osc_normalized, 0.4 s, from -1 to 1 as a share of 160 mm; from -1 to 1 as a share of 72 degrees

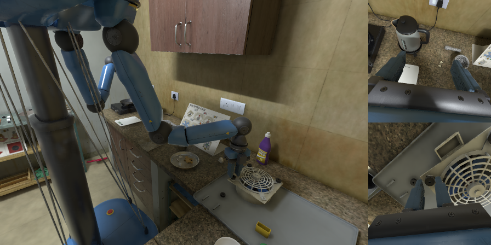R 333 -576 840, 0 0 -100, 81 -59 0, 25. L 513 338 1087, 70 -12 -71, -16 -99 0, 94. Base. Camera -283 -775 1326, 73 57 -39, 63 -78 3

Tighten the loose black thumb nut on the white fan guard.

[0.004, 0.000, 0.003, 0.002, 0.006, 0.656, 0.46, 0.000, 0.000, 0.000, 0.000, 0.000, 0.000, -1.00, 0.000, 0.000, 0.000]
